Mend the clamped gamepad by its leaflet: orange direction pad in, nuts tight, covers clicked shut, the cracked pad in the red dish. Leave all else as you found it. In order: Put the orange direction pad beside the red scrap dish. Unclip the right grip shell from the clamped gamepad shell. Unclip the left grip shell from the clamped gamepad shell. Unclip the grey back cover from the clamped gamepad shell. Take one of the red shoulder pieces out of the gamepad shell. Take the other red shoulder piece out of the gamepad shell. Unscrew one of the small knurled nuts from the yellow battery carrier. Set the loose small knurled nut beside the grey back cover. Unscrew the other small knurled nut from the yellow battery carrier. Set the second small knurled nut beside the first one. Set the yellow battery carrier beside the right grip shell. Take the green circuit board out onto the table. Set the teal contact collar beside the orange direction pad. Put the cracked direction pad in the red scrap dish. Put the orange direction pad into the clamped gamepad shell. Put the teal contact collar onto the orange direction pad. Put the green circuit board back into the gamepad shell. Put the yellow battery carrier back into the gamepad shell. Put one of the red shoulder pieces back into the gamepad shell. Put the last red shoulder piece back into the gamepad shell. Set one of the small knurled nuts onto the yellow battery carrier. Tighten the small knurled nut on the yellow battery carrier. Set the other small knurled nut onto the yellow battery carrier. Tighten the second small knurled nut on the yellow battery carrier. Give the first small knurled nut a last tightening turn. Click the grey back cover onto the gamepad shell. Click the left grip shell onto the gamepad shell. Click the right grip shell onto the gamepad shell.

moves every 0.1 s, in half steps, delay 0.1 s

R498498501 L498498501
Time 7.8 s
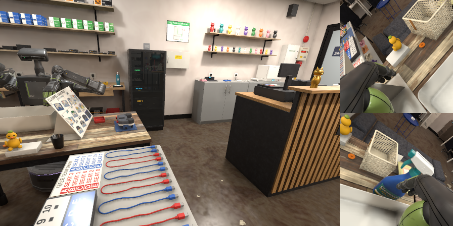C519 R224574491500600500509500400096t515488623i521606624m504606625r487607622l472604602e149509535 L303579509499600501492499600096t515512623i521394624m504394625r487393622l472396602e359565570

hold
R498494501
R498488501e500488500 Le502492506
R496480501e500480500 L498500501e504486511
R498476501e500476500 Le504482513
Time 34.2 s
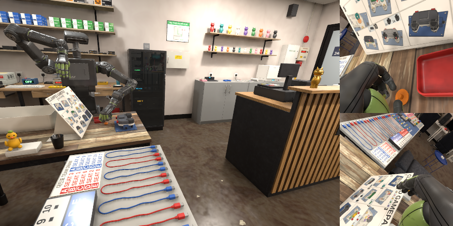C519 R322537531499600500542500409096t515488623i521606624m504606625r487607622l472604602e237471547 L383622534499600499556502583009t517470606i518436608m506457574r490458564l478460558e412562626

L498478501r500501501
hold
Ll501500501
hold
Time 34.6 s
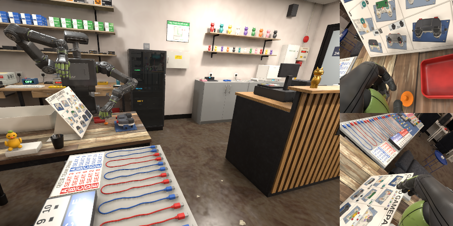C519 R322537531499600500542500409096t515488623i521606624m504606625r487607622l472604602e237471547 L383617534499600499556502583009t517470606i518436608m506457574r490460566l479461559e413561626

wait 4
L498500501
hold
hold
hold
Lt500500502i500499503m500500501
Lt501506508i499491511m499499511
Lt501522517i501476517m498489532
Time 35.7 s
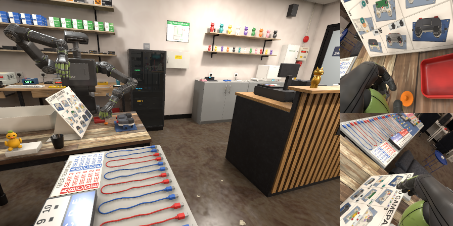C519 R322537531499600500542500409096t515488623i521606624m504606625r487607622l472604602e237471547 L383618534499600499556502583009t517470606i518436608m506457574r490460566l479461560e413561626

Lt501534516i504465513m499460547
Lt499534508i504471505m501440538
Lt497522500i505486500m502453518
Lt497511498i504493499m502472502
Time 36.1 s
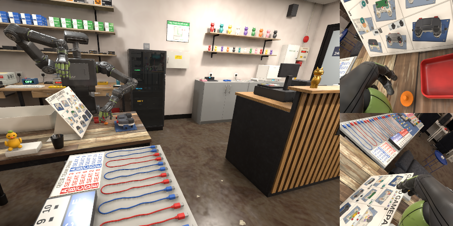C519 R322537531499600500542500409096t515488623i521606624m504606625r487607622l472604602e237471547 L383618534499600499556502583075t518502625i520401625m505423623r490460566l479461560e413561626

Lt498504499m500490499
Lm500494500
hold
hold
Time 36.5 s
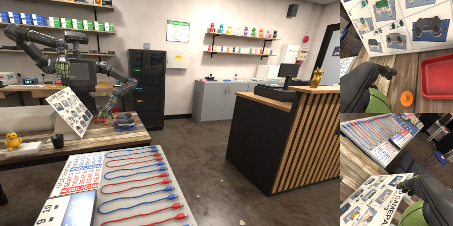C519 R322537531499600500542500409096t515488623i521606624m504606625r487607622l472604602e237471547 L383618534499600499556502583096t515512623i524394624m506394625r490460566l479461560e413561626

hold
L501480502500494500500t500485501i500509501m500510500
L508462504500488500500t500483501i500512501m500512500
L520454508500480500500t500485501i500513500m500512500
L530458513500470500500i500511500m500512500
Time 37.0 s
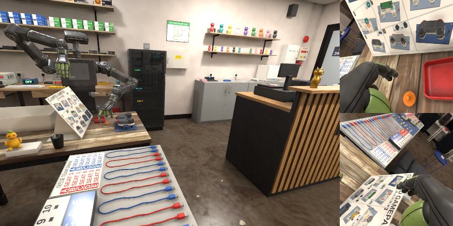C519 R322537531499600500542501409096t515488623i521606624m504606625r487607622l472604602e237471547 L384614535499600499552502585084t515500624i524402626m506401625r490460566l479461560e414559627

L542462518500458500500t500495500i500501500m500502500
L553466520500448500500t500491500i500502500m500502500r500500498l500500498
L561472524500442500500t500497500i500505500m500505500r499500500l500501500
L561476526500440500500i500505500m500505500r500500501l500500501
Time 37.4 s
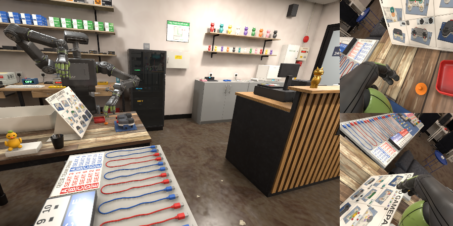C519 R322537531499600500542500409096t515488623i521606624m504606625r487607622l472604602e237471547 L393606538499600499525501597068t515491624i524409625m506409625r490460565l479461559e417555635

L561480524500440500500i500504500m500505500l500500501
L563482523498440501500t500497500m500501500r500499500e506484525
L563484523499440503500t500501500m500502500
L563486523501440502500t500501500
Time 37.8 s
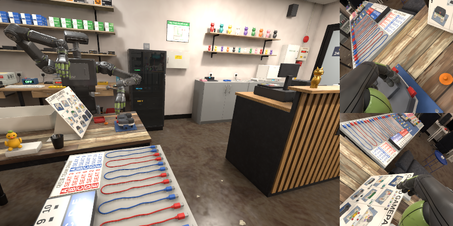C519 R322537531499600500542500409096t515488623i521606624m504606625r487607622l472604602e237471547 L407602543500600498480502598061t515490624i524415625m506414625r490460566l479461560e419552642

L556496521500446500500
L544506517500454500500r500500501
L529518511500468500500
L515522508502482499500
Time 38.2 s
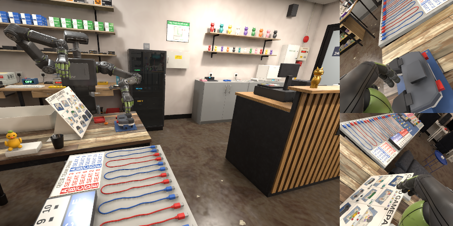C519 R322537531499600500542500409096t515488623i521606624m504606625r487607622l472604602e237471547 L420602548500600498443501582061t515491624i524415625m506416625r490459566l479461560e419551645

L506516504502492499500
hold
hold
hold
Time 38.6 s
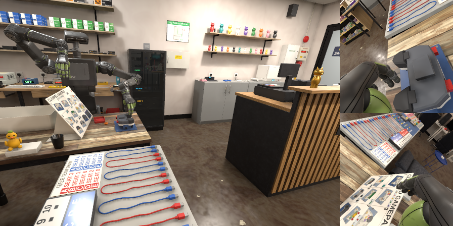C519 R322537531499600500542500409096t515488623i521606624m504606625r487607622l472604602e237471547 L422605549500600499436501577061t515491624i524415625m506416625r490459566l479461560e419553644

L495504504502500499500
L493512504504498501500
L493516504
L496516501
L496516501
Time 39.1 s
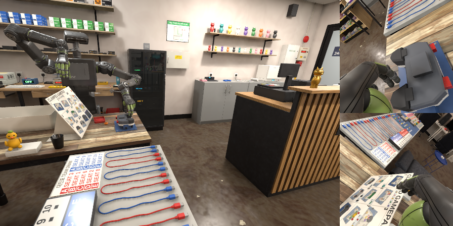C519 R322537531499600500542500409096t515488623i521606624m504606625r487607622l472604602e237471547 L422608550499600501436499576061t515491624i524415625m506416625r490459566l479461560e418554644

L496514501
L498510501
L498504501
hold
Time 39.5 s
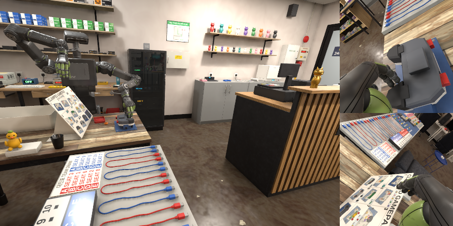C519 R322537531499600500542500409096t515488623i521606624m504606625r487607622l472604602e237471547 L422611550499600501436499577061t515491624i524415625m506416625r490459566l479461560e418555644

hold
Lt500494500i500506500m500506500
Lt500488500i500512500m500512500
Lt500488500i500512500m500512500
Lt500490500i500507500m500507500
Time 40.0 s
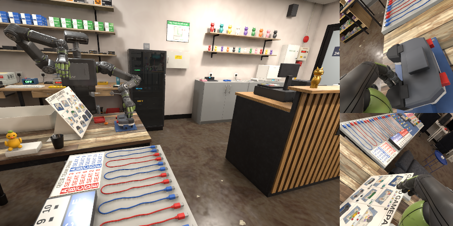C519 R322537531499600500542500409096t515488623i521606624m504606625r487607622l472604602e237471547 L421612550499600501436499577050t515486624i524421625m506421625r490459566l479461560e418555644

Lt500492498i499504499m500504498r500500499l500500499
Lt502474492i498513497m499512495r500500497l500500497
Lt505457482i497522494m499521491l501500497
Lt505456481i498524493m499523491r500500497
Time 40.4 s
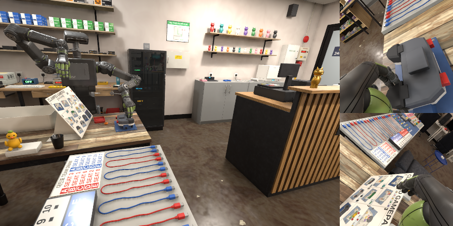C519 R322537531499600500542501409096t515488623i521606624m504606625r487607622l472604602e237471547 L422612550499600501436499577039t515479624i523425625m506425625r490459564l478461558e418555644

Lt506454479i498528492m499527490r500500497l501499497
hold
Lt506457481i497527492m500526491r500500497
Lt505463486i497522494m500521493r500500497l500500498
